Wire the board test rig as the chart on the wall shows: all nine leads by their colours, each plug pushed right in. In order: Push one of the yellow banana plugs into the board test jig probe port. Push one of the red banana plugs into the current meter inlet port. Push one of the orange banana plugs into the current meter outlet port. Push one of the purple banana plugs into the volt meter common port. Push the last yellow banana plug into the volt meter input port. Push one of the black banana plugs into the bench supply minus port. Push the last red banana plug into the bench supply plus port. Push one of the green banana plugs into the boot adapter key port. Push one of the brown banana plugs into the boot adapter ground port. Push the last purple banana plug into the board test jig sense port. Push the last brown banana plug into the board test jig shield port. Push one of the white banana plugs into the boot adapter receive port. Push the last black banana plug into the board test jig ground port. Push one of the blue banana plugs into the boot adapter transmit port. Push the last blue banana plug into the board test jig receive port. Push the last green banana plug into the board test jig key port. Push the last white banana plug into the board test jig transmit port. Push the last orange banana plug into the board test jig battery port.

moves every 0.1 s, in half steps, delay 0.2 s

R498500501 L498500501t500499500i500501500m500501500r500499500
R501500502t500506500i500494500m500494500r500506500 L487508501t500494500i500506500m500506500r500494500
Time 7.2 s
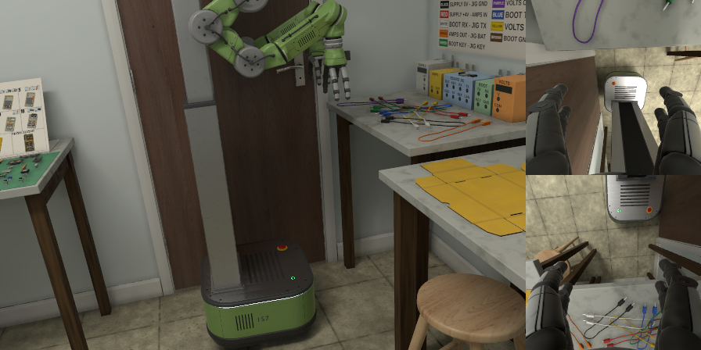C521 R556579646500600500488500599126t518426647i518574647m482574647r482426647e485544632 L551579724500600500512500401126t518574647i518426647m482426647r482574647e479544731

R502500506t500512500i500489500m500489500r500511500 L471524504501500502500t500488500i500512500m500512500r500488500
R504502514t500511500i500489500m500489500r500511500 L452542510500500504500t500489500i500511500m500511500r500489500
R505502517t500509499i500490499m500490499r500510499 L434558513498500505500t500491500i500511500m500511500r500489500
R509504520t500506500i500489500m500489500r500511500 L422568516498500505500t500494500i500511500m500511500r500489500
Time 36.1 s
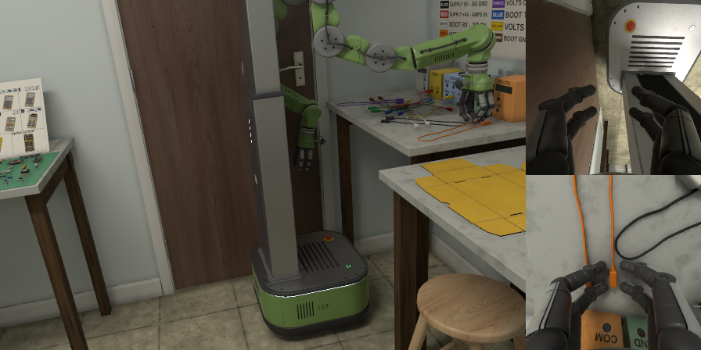C521 R667609628499600500457500590012t518486645i518513644m482514644r482487644e591552638 L526676739476597496518500402050t518533646i518467646m482467646r482533646e485563740

R476500491m500505502r500495502
R478500490i500504501m500501500r500498500
R489502496i500504501
R503502503i500504502
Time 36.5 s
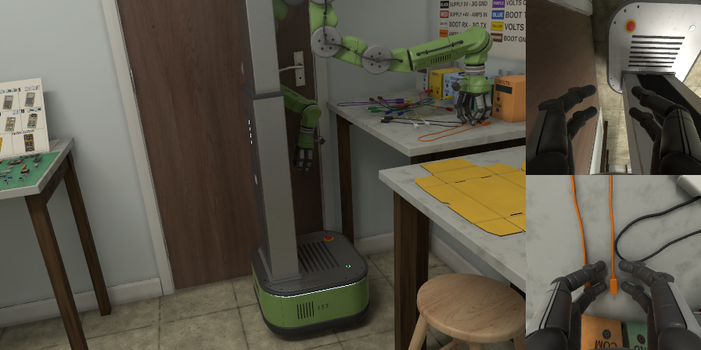C521 R664610626500600500457500590018t518482647i518516646m482519647r482482647e588553638 L526676739476597496518500402050t518533646i518467646m482467646r482533646e485563740

hold
Ri500504501r500501500
hold
hold
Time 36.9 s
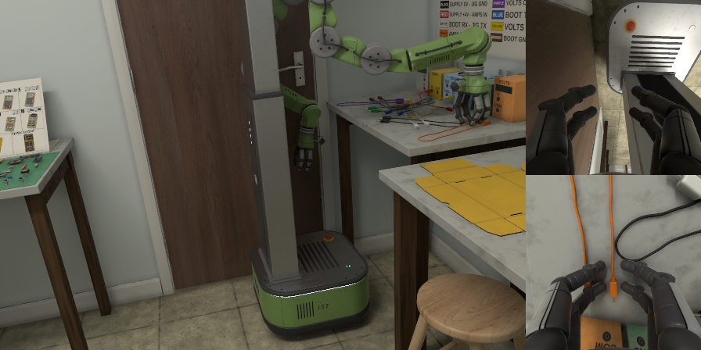C521 R663610626500600500457500590021t518482647i518518647m482519647r482481647e588553638 L526676739476597496518500402050t518533646i518467646m482467646r482533646e485563740

hold
R500502500t500503500i500498500m500497500r500503500
R500504500t500505500i500495500m500495500r500505500
Rt500505500
R498506501t500505500i500495500m500495500r500505500
Rt500505500i500495500m500495500r500505500
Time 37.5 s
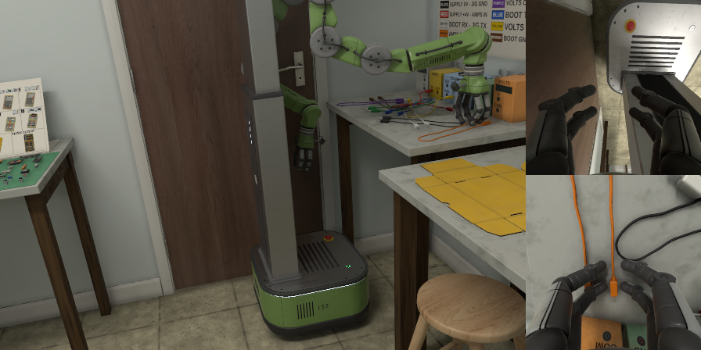C521 R663610626500600500457500590018t518484647i518518647m482516647r482484646e588553638 L526676739476597496518500402050t518533646i518467646m482467646r482533646e485563740

Rt500505500i500495500m500495500r500505500
Rt500505500i500495500m500500499r500500499
R497508499t500505500i500495500m500500499r500500499
R497508499500500500500t500505500i500495500
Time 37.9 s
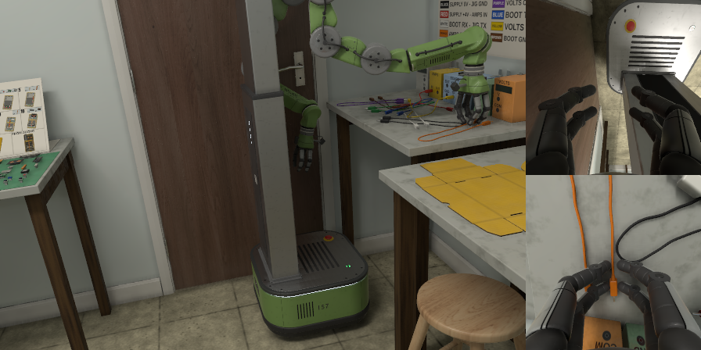C521 R663610626500600500457500590006t518491647i518512647m482513647r482487647e588554638 L526676739476597496518500402050t518533646i518467646m482467646r482533646e485563740

Rt500505500i500495500
Rt500506499i500494499m500501500r500499500
Ri500493499
Rt500503499i500495499
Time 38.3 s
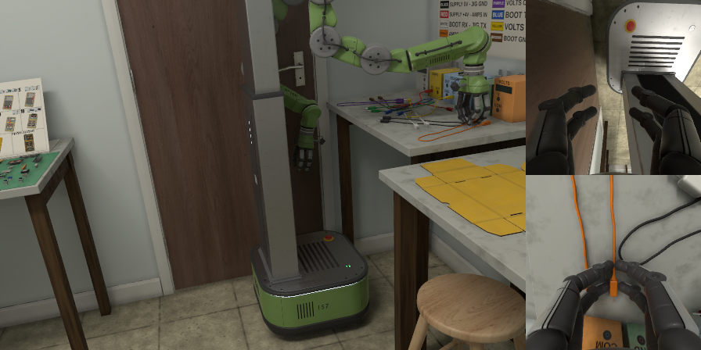C521 R664610626500600500457500590000t518494648i518509648m482514646r482487646e588554638 L526676739476597496518500402050t518533646i518467646m482467646r482533646e485563740

Rt500513493i500482491m500484494r500515494
Rt500524486i500468480m500470484r500530484
R497502499t500531478i500458468m500461474r500539474
R499482498t500529480i500460470r500537475
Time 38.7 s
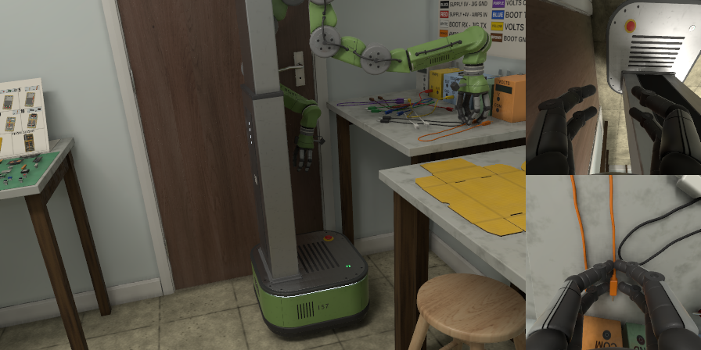C521 R663610626500600500457500590000t518495648i518508648m482512646r482488646e588554638 L526676739476597496518500402050t518533646i518467646m482467646r482533646e485563740

R498458505500502500500m500463475
R496436526500504500500
R490438552500506500500e492474517 Le498500501
R485460581500508500500
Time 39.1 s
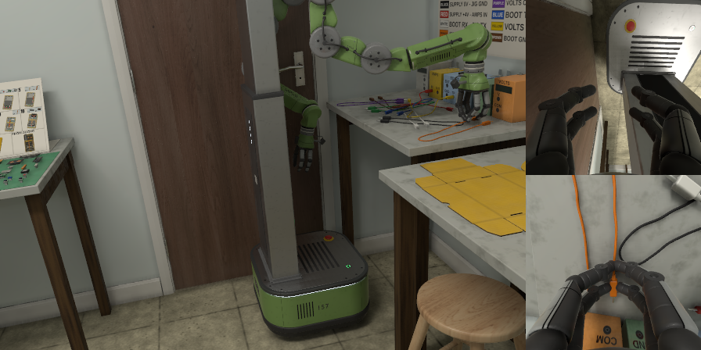C521 R663606626500600500458500591000t518498646i518507646m482511645r482489645e588552638 L526676739476597496518500402050t518533646i518467646m482467646r482533646e485563740

R481484602501508502500
R482496608501508502500
R482498608502508499500
R481500606502506499500
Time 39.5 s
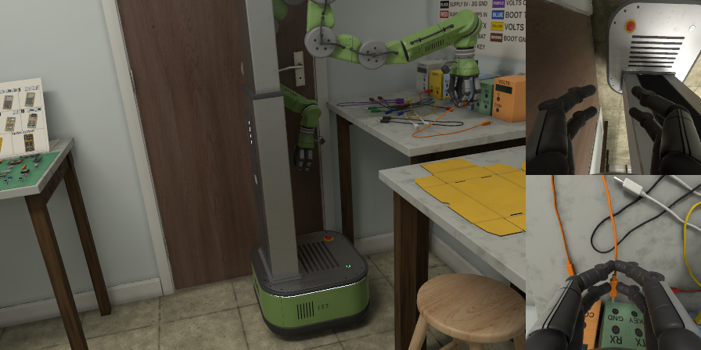C521 R661598639500600500462500592000t518498646i518507646m482511645r482489645e585550643 L526676739476597496518500402050t518533646i518467646m482467646r482533646e485563740

R483498606502506499500
R482498608501508502500
R482498608501508502500
R481498606502506499500
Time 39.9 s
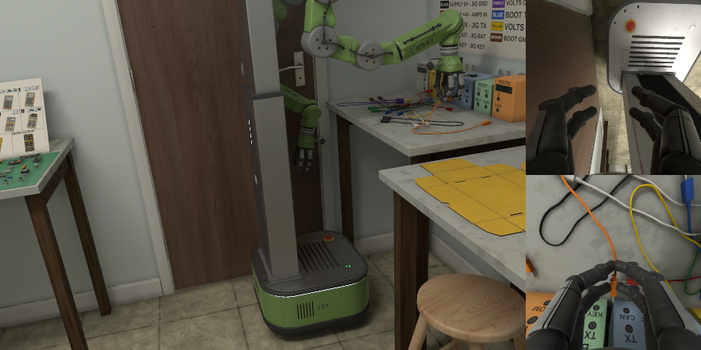C521 R658598662501600500467501594000t518497646i518507646m482511645r482489645e583552651 L526676739476597496518500402050t518533646i518467646m482467646r482533646e485563740

R481500606502506499500
R481500606503508501500
R483498606503508501500
R483498606502508499500
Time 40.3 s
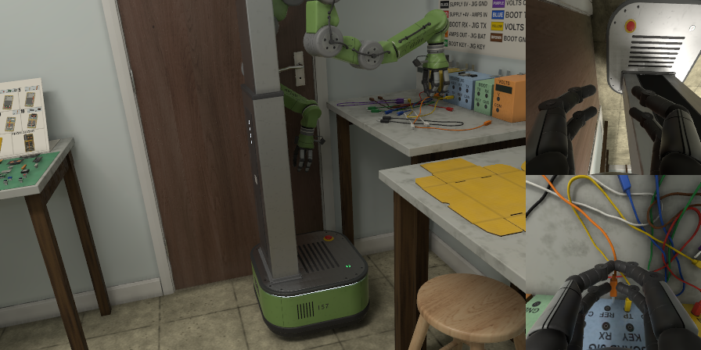C521 R653598687500600499472501596000t518497646i518507646m482511645r482489645e584552659 L526676739476597496518500402050t518533646i518467646m482467646r482533646e485563740

R488502603502508499500e515488550
R499508598502506499500e522482550
R514514581502506499500 Le503498501
R526518554
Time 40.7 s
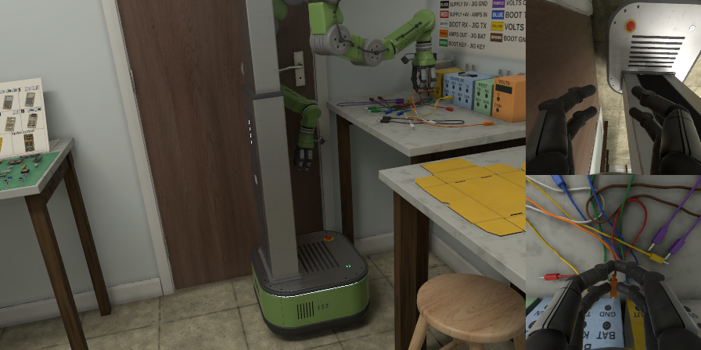C521 R650598710500600499478501598000t518497646i518507646m482511645r482489645e587551669 L526676739476597496518500402050t518533646i518467646m482467646r482533646e485563740

R529516527
R516510506
hold
hold
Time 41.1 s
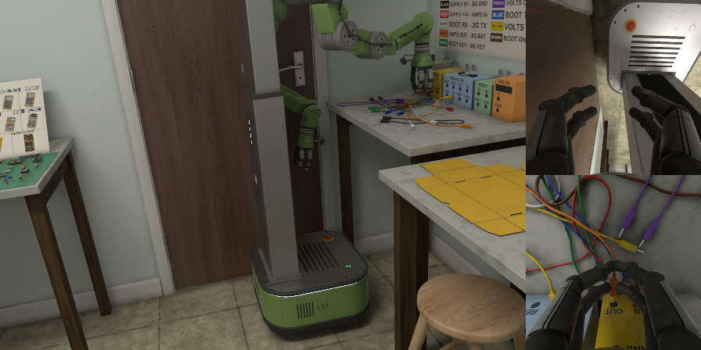C521 R654601723499600499481501598000t518497646i518507646m482511645r482489645e593547677 L526676739475597495518500402050t518533646i518467646m482467646r482533646e485563740

R498498496502502499500
R499500498
hold
hold
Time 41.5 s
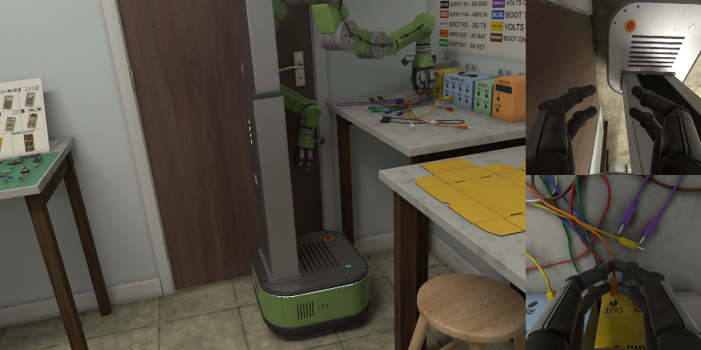C521 R655602723500600500481500598000t518497646i518507646m482511645r482489645e594547677 L526676739476597496518500402050t518533646i518467646m482467646r482533646e485563740

R506506498500496500500
R510512498500492500500
R511510500
R509506500
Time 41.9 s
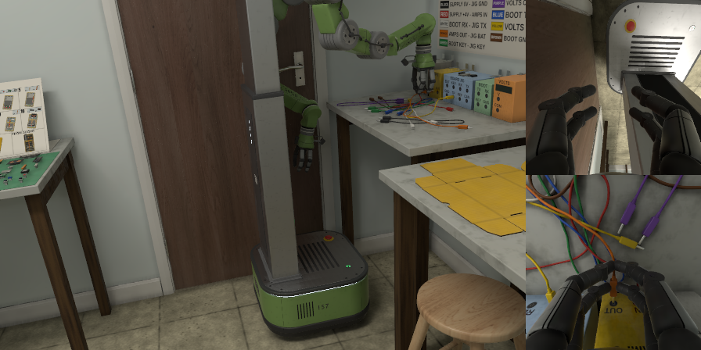C521 R655602723500600500481500598000t518497646i518507646m482511645r482489645e594547677 L526676739476597496518500402050t518533646i518467646m482467646r482533646e485563740

R511502500
R513502499
R512500502
R510498502
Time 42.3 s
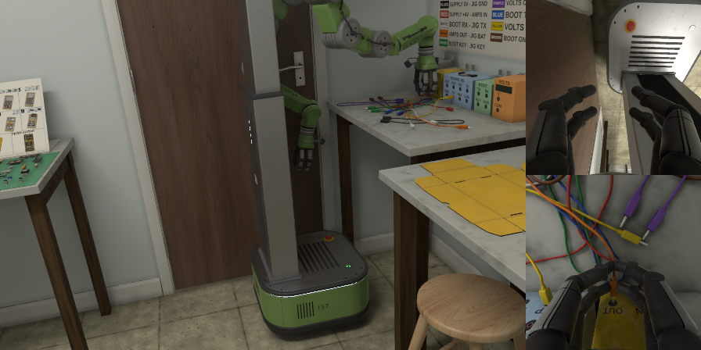C521 R658604724500600500478500598000t518497646i518507646m482511645r482489645e596546678 L526676739476597496518500402050t518533646i518467646m482467646r482533646e485563740

R506498499
hold
hold
hold
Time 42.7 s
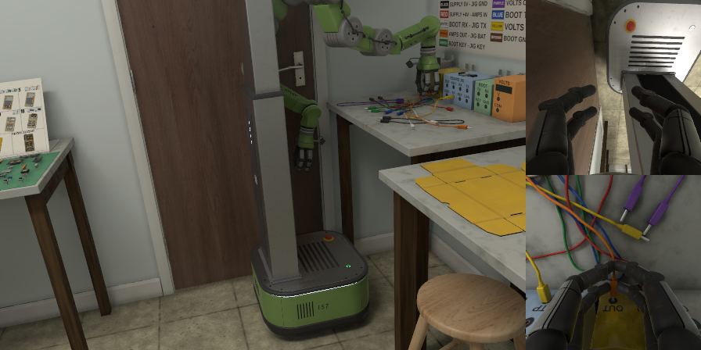C521 R660605724499600500479500598000t518498646i518507646m482511645r482489645e598545679 L526676739476597496518500402050t518533646i518467646m482467646r482533646e485563740

R511496500
R519496503
R525496502
R528496503
R530496504
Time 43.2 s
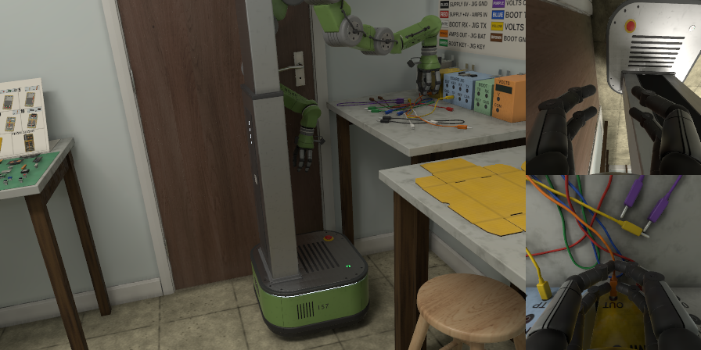C521 R661604724499600500479500598000t518498646i518507646m482511645r482489645e599544679 L526676739476597496518500402050t518533646i518467646m482467646r482533646e485563740

R526500504
R525498502m500464476
hold
R513498501
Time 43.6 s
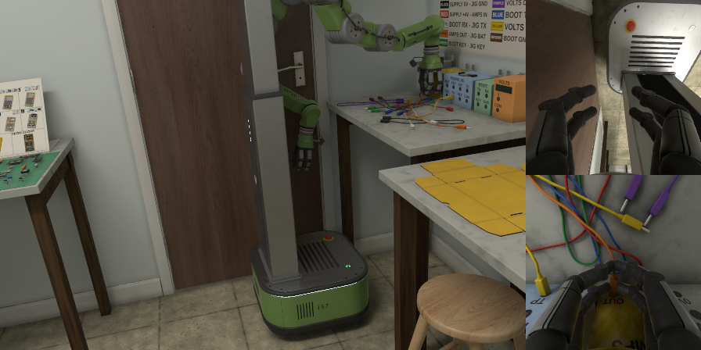C521 R663604725498600500479500598000t518498646i518507646m482510645r482489645e602542681 L526676739476597496518500402050t518533646i518467646m482467646r482533646e485563740

R504498498
R504498498
R504498500
hold
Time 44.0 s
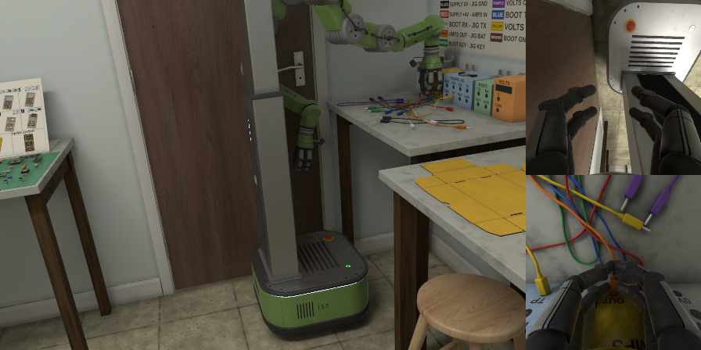C521 R663604724499600500479500598000t518498646i518507646m482511645r482489645e601543680 L526676739476597496518500402050t518533646i518467646m482467646r482533646e485563740

hold
R504498500t500525483i500464474m500467479r500533479
R502494499t500508493i500483489m500483491r500517491
R496476500t500487499i500507499m500504500r500496500
